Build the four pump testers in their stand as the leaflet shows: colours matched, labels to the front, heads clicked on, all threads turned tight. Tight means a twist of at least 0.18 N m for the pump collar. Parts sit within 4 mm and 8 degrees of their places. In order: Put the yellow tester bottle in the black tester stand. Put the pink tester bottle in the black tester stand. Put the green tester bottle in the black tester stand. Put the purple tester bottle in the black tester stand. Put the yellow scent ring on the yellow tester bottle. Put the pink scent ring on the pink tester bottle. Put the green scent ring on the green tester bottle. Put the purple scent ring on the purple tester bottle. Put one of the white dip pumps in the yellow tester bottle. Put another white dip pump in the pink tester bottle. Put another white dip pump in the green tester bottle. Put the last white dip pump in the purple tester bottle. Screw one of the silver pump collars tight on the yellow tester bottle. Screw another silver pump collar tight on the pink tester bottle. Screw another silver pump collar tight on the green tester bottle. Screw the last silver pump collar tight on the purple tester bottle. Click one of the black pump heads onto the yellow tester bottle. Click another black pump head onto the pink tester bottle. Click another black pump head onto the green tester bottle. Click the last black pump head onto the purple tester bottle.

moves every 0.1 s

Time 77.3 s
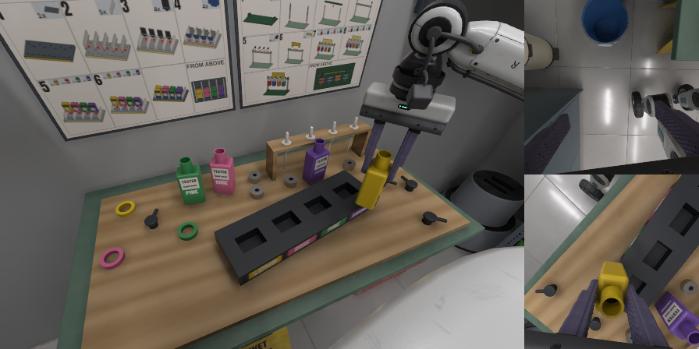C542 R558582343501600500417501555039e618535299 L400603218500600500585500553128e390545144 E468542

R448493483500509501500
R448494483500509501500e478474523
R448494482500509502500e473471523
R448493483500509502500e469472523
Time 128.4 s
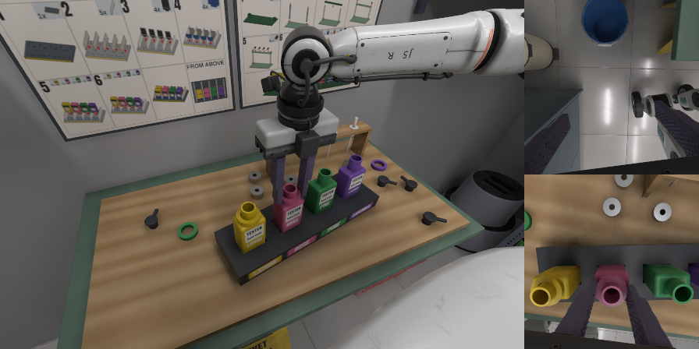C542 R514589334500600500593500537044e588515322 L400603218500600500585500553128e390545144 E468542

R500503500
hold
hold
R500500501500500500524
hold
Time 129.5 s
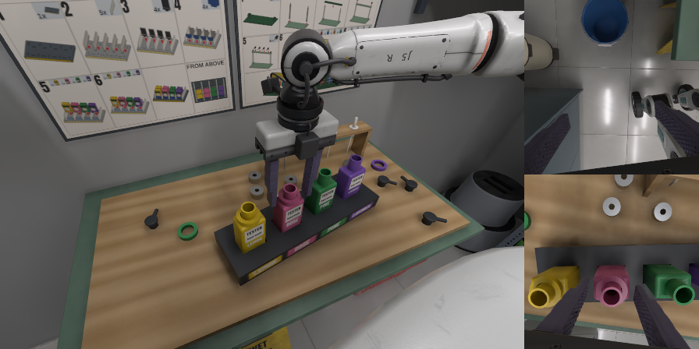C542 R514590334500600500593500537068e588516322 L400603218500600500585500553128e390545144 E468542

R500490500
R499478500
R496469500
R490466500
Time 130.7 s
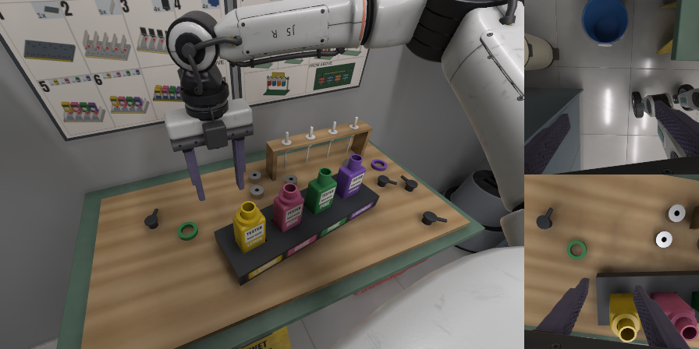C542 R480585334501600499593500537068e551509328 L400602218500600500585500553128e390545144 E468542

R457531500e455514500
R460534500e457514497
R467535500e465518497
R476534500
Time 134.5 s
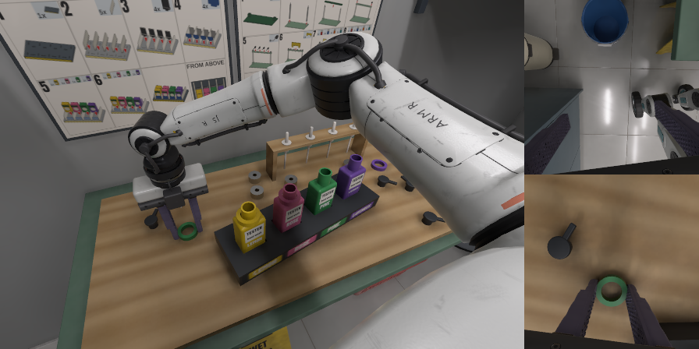C542 R457618333500600500593500537043e527526327 L400603218500600500585500553128e390545144 E468542

R508469502
R515464503
R524462504
R532463505
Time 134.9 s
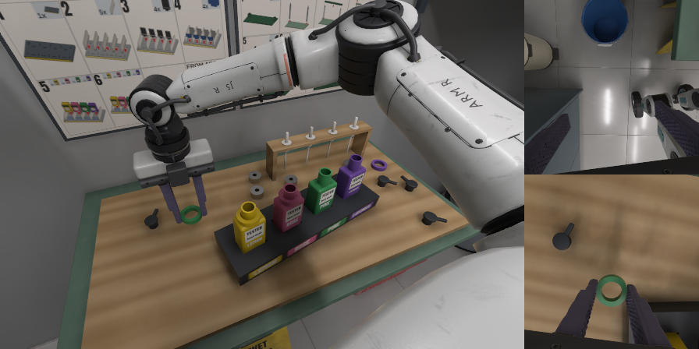C542 R463602334500600500593500537043e536517328 L400603218500600500585500553128e390545144 E468542

R537466506
R540469506
R542472507e542484497
R544474508
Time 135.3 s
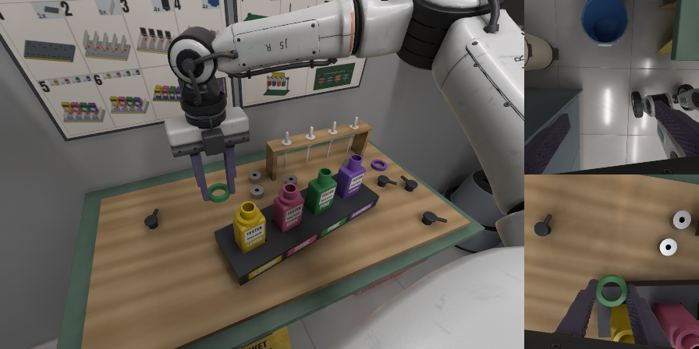C542 R480588337499600500593501537043e554510328 L400603218500600500585500553128e390545144 E468542

R545476507
R546477507
R546479508
R546480508
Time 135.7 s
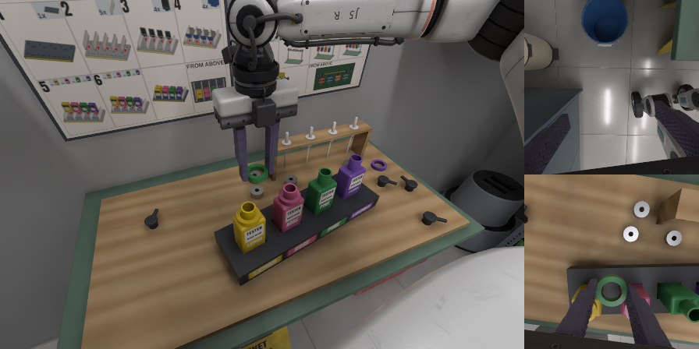C542 R498579340499600500593501537043e574508325 L400603218500600500585500553128e390545144 E468542

R547482508
R549485509
R550490509
R548497508e535513484
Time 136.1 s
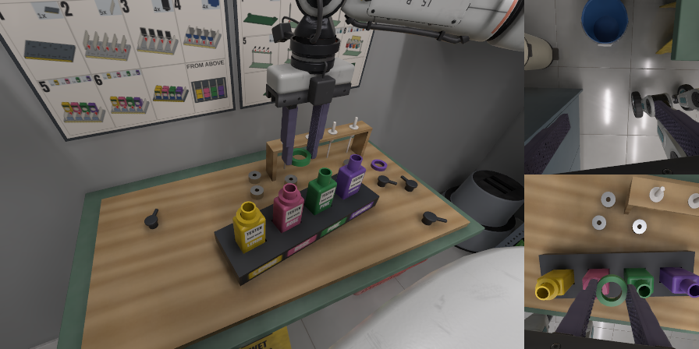C542 R519572343499600500593501537043e592513319 L400603218500600500585500553128e390545144 E468542

R539510507e528514486
R528521505
R515523503
R505519501
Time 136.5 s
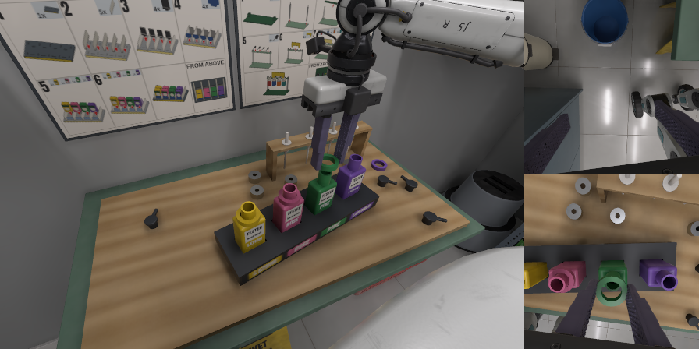C542 R534578346500600499593500537043e602519314 L400603218500600500585500553128e390545144 E468542

R501511501
hold
hold
hold
R500500500
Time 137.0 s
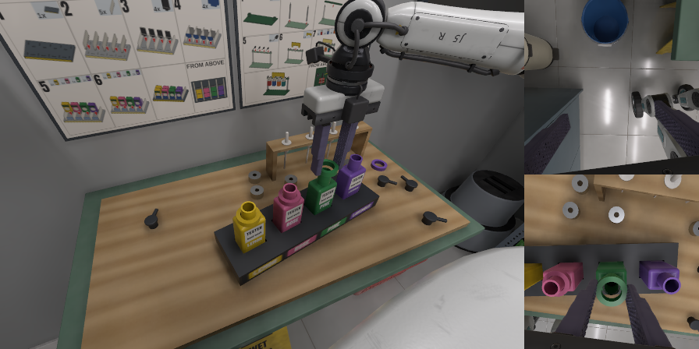C542 R535581346500600500593500537043e602520314 L400603218500600500585500553128e390545144 E468542

R499502500
R499504500
R500505500
R500506500
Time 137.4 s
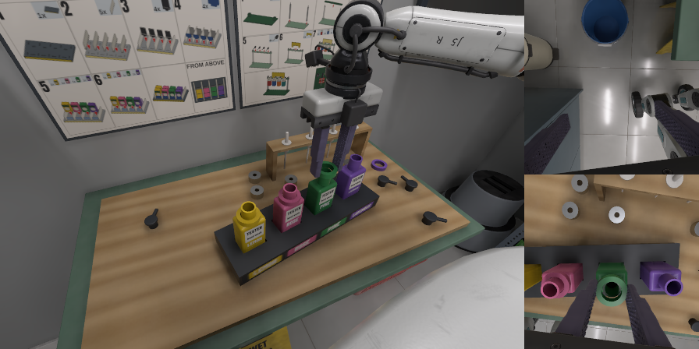C542 R534583346500600500593500537043e602520314 L400603218500600500585500553128e390545144 E468542

R500506500
R500506500
R500505500
R500505500
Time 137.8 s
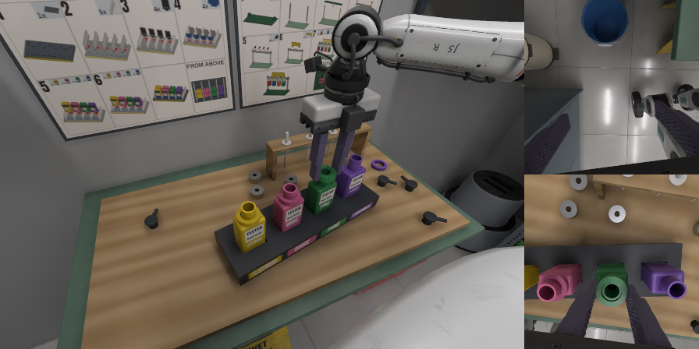C542 R534585346500600500593500537043e602521314 L400603218500600500585500553128e390545144 E468542

R500505500
R500506500
R500506500
R500506500
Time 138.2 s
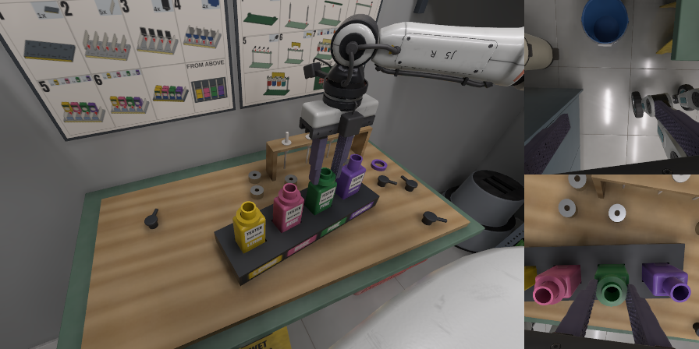C542 R535588346500600500593500537043e602522314 L400603218500600500585500553128e390545144 E468542

R500505500
R500504500
R500504500
hold
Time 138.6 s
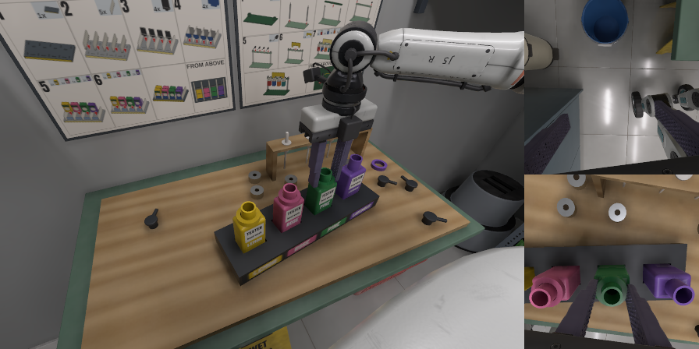C542 R534590346500600500593500537043e602522314 L400603218500600500585500553128e390545144 E468542

hold
hold
R500500500500500500525
hold
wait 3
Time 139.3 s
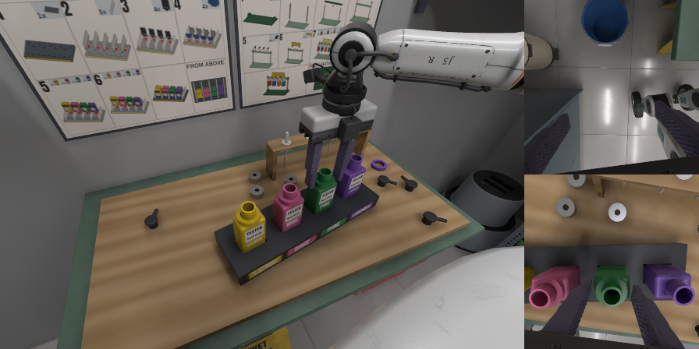C542 R535590346500600500593500537068e602522314 L400603218500600500585500553128e390545144 E468542

hold
hold
hold
R500490500
R501478501
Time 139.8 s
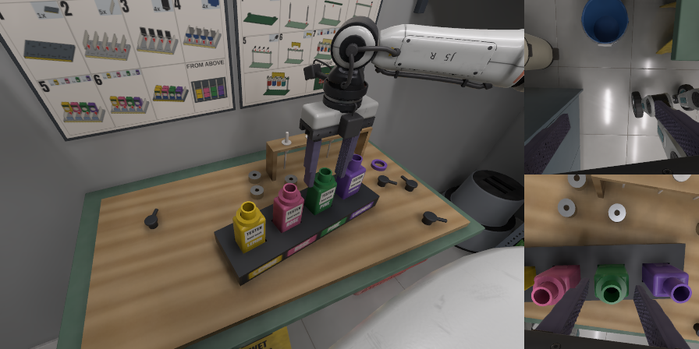C542 R535588346500600500593500537068e602522314 L400603218500600500585500553128e390545144 E468542

R503469503
R508465507e501490497
R520471516e504494495
R531481526e507500494
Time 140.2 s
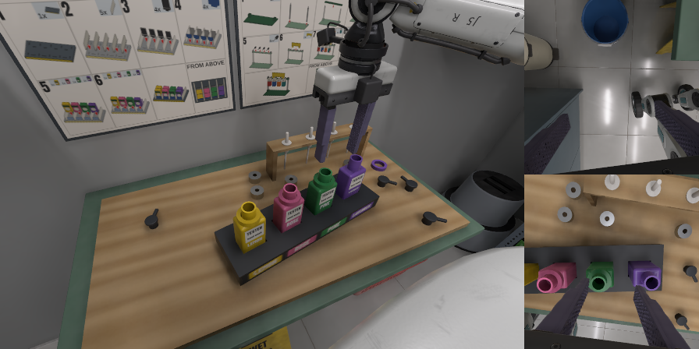C542 R541574351500600500593500537068e603519313 L400603218500600500585500553128e391545144 E468542

R537492531
R539500533
R540504534
R540506534
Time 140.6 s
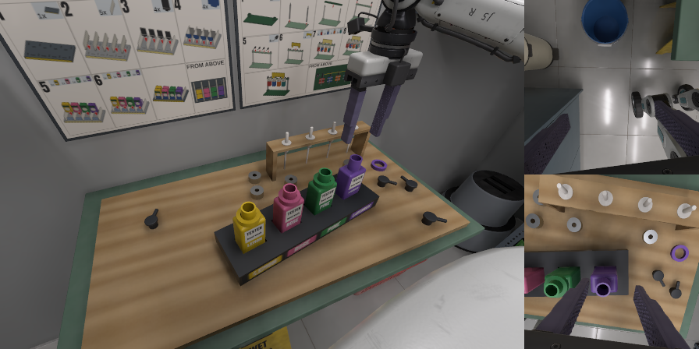C542 R556573364499600499593501537068e606522311 L400603218500600500585500553128e390545144 E468542

R540509533
R539512533
R538515533
R537519532e494499504
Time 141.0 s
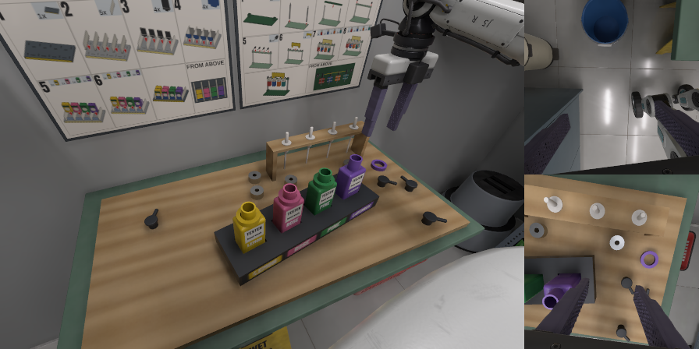C542 R575579380499600499593501537068e605524312 L400603218500600500585500553128e390545144 E468542

R535525530
R532530528
R528537524502500499500
R522542520
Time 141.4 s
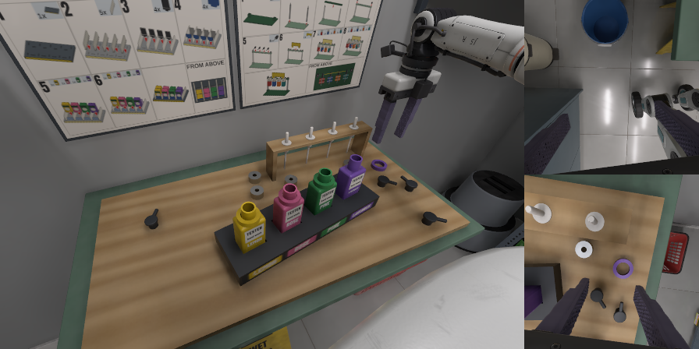C542 R589593391500600499593501537068e600525316 L400603218500600500585500553128e390545144 E468542

R515542514
R508539509
R504532505501500500500
R501523502
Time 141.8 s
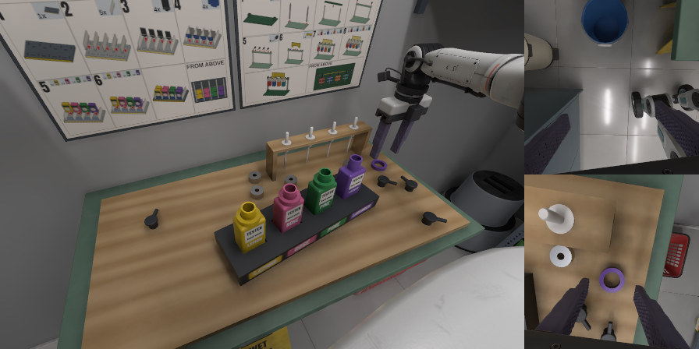C542 R592609394500600500593500537068e596530320 L400603218500600500585500553128e390545144 E468542

R500512501
hold
hold
hold
R500507500
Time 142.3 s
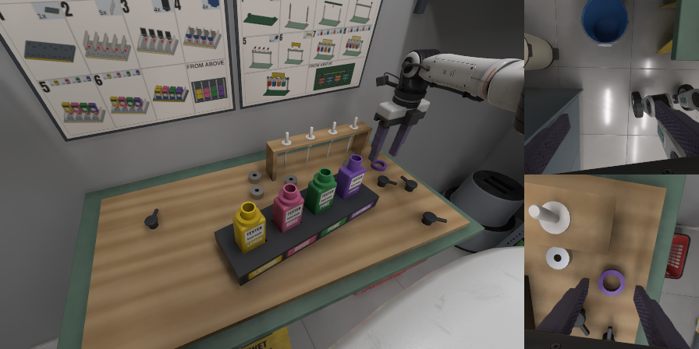C542 R592611394500600500593500537068e596531320 L400603218500600500585500553128e390545144 E468542

R500515500
R500517500
R500515501
R500511500
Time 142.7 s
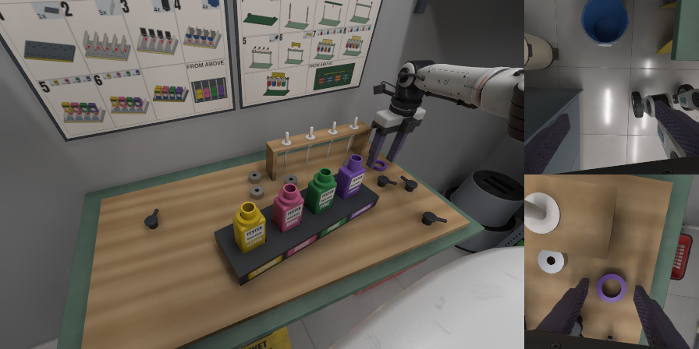C542 R592617394500600500593500537068e595534321 L400603218500600500585500553128e390545144 E468542

R500508500
hold
R500501500
R500500500500500500462
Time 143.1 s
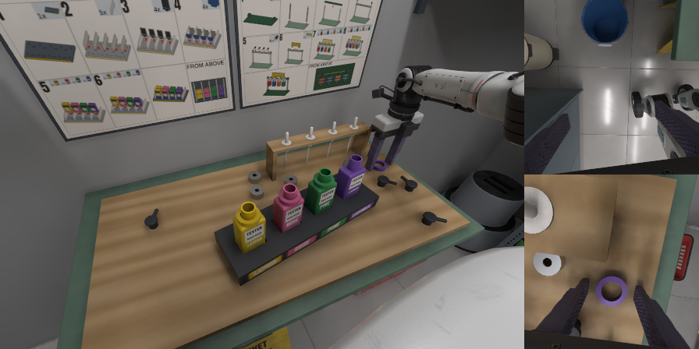C542 R592619394500600500593500536068e595535321 L400603218500600500585500553128e390545144 E468542

R500500500
hold
hold
hold
hold
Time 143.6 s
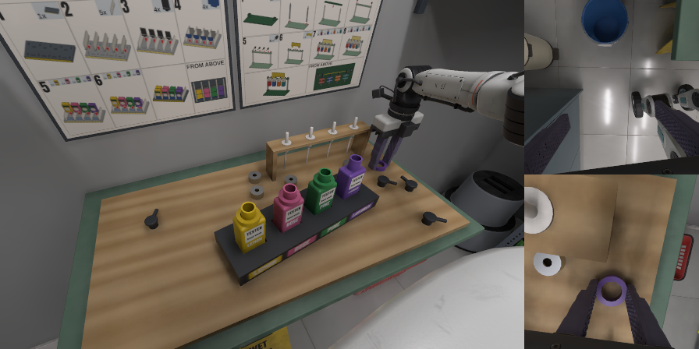C542 R592619394500600500593500536042e595535321 L400603218500600500585500553128e390545144 E468542

hold
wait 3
R500489500
R499477499
R494466494e510484493
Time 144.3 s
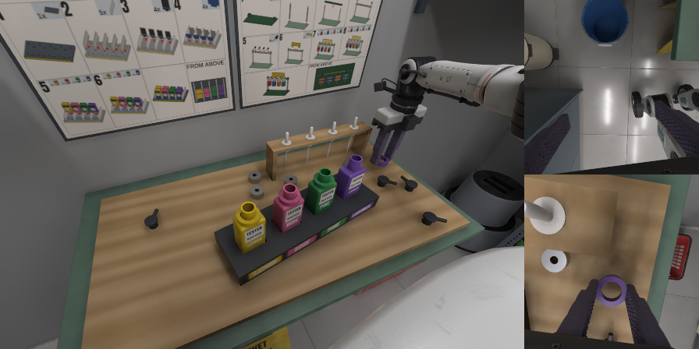C542 R592614394500600500593500537041e596533320 L400603218500600500585500553128e390545144 E468542

R488459488
R482457482
R477459477
R472462473
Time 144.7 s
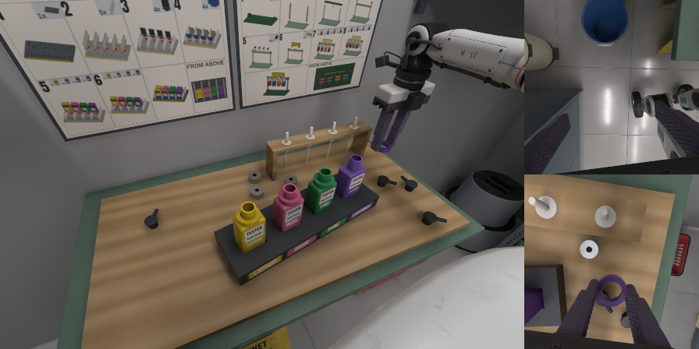C542 R584596387500600501593500536041e604527314 L400603218500600500585500553128e390545144 E468542

R469465470
R468468468
R467471467
R465473466
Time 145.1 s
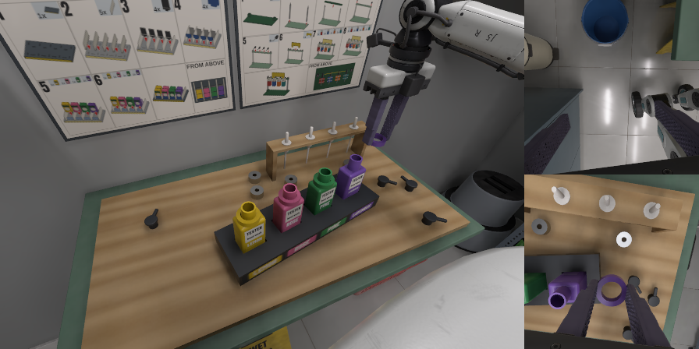C542 R569580372500600502593499536041e609526309 L400603218500600500585500553128e390545144 E468542

R464478466
R467489468e500494499
R472501473
R482512483
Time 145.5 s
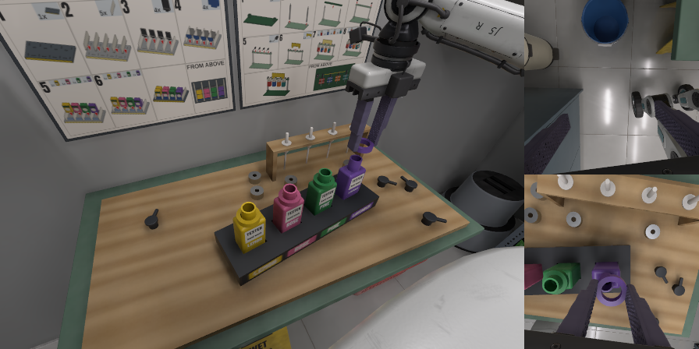C542 R556577359500600501593499537041e609525309 L400603218500600500585500553128e390545144 E468542

R492518493
R498513498
hold
hold
hold
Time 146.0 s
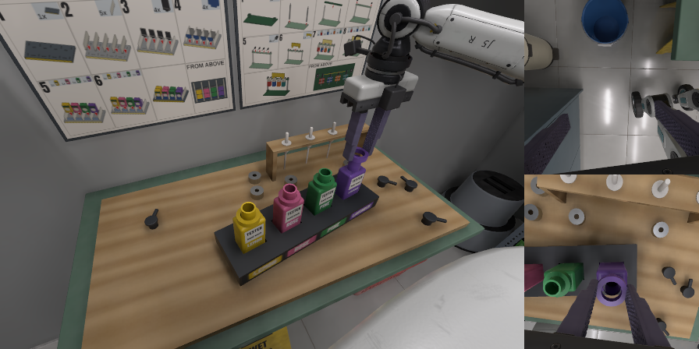C542 R555581358500600500593500536041e610526308 L400603218500600500585500553128e390545144 E468542

R500501501
R501502501
R501504501
R500505500
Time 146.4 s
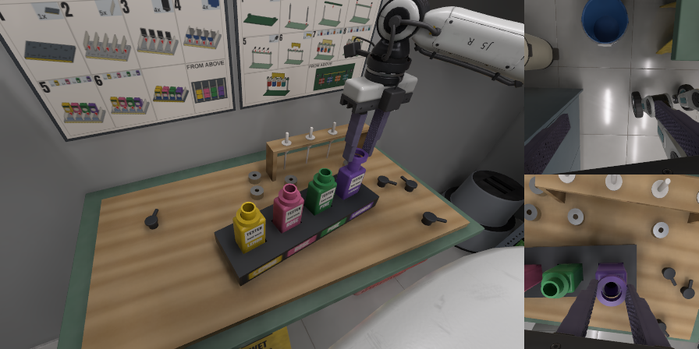C542 R555582358500600500593500537041e610526308 L400603218500600500585500553128e390545144 E468542

R500505500
R500506500
R500506500
R500506500
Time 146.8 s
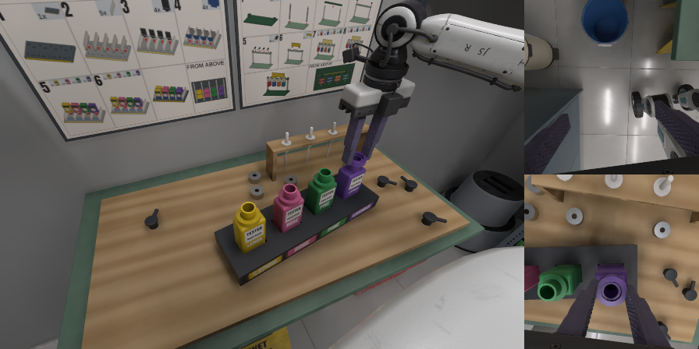C542 R555585359500600500593500536041e610527308 L400603218500600500585500553128e390545144 E468542

R500506500
R500505500
R500505500
R500506500
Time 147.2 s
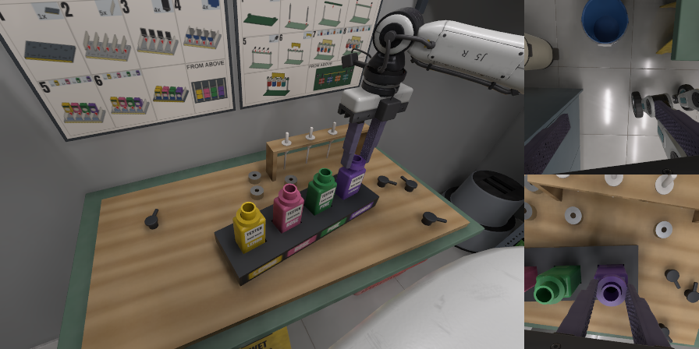C542 R555587359500600500593500536041e610528308 L400603218500600500585500553128e390545144 E468542

R500506500
R500506499
R500505500
R500503500
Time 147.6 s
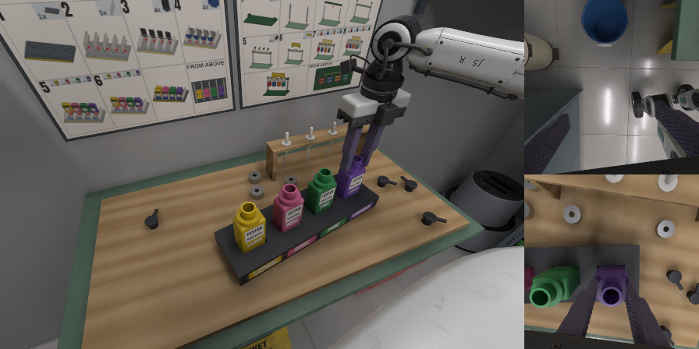C542 R555590358500600500593500536041e610528308 L400603218500600500585500553128e390545144 E468542

hold
R500501500
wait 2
R500500500500500500526
hold
